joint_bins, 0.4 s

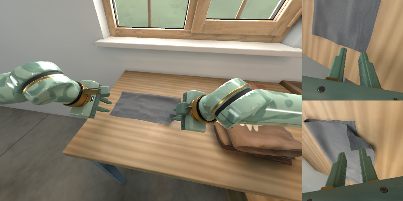R joints 112 34 -84 131 89 -92 29, 525 -30 837, 48 36 -80, -85 -3 -52, 23. L joints 115 72 -83 143 -139 95 -47, 508 248 839, 52 -10 -85, -85 -1 -52, 23. Torso joints 103. Base. Head 12 43. Camera 268 17 1135, 72 15 -68, 20 -98 0

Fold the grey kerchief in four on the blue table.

140 128 133 129 144 124 131 59 139 128 137 128 141 140 121 60 128 128 128 128 128 128
